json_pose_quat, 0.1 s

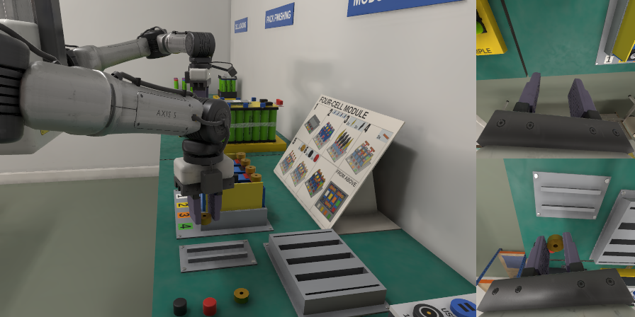R 440 -340 871, 0 -1 -100, 96 29 0, 25. L 460 199 989, 0 0 -100, -20 -98 0, 46. Base. Camera 413 -902 1164, 15 94 -32, 99 -15 2
{"right": {"position": [0.440, -0.340, 0.871], "rotation": [0.004, 0.596, 0.803, -0.002], "gripper": 0.025}, "left": {"position": [0.460, 0.199, 0.989], "rotation": [0.000, -0.995, 0.101, -0.002], "gripper": 0.046}, "base": [0.000, 0.000, 0.000]}

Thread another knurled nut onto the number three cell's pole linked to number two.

{"right": {"position": [0.444, -0.299, 0.882], "rotation": [0.000, 0.424, 0.906, 0.001], "gripper": 0.016}}
